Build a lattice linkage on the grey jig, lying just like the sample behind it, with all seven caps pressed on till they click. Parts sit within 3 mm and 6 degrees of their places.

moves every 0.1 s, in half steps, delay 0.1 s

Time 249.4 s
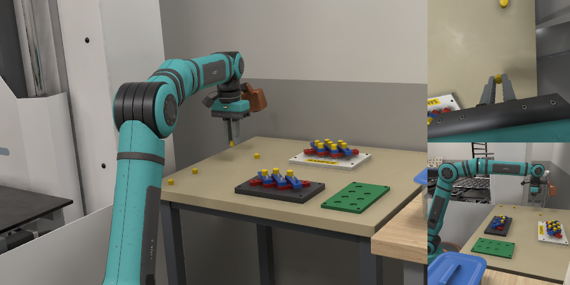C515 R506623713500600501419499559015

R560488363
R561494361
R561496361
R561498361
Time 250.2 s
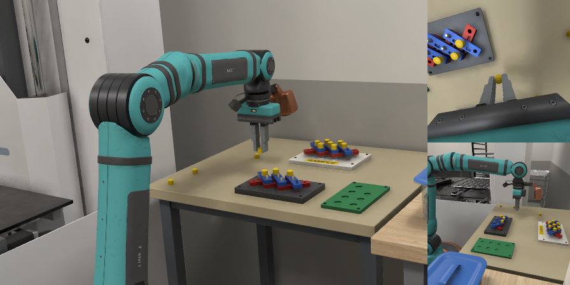C515 R525620671499600501419499559015

R561498361
R560504365
R556508370
R546520397
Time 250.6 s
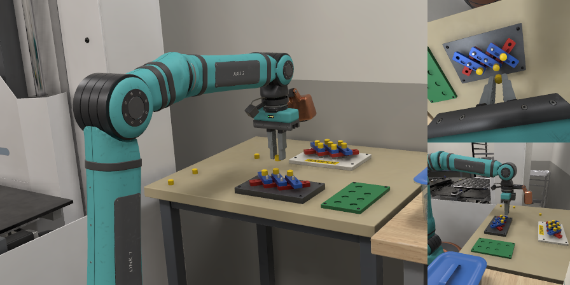C515 R535620649499600501419499559015

R532530426
R518526459
hold
hold
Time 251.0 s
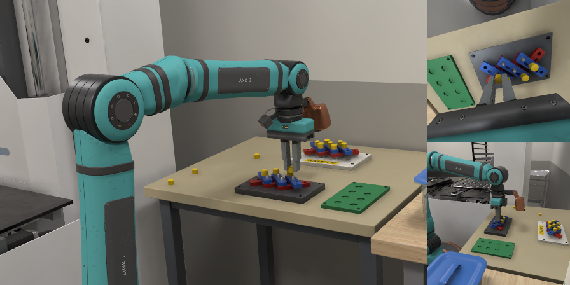C515 R541624636500600501419499559015

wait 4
R498498499
hold
R496498499
hold
hold
hold
R500502500
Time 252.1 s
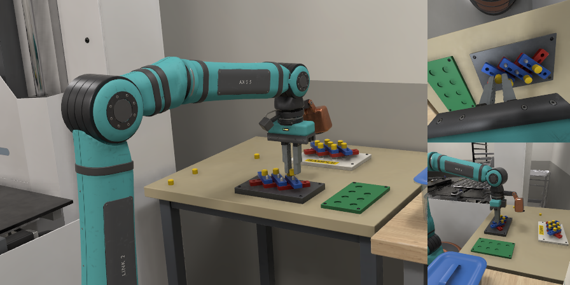C515 R541625635500600500419500559015

R500506500
R501512498
R501514498
R499510498
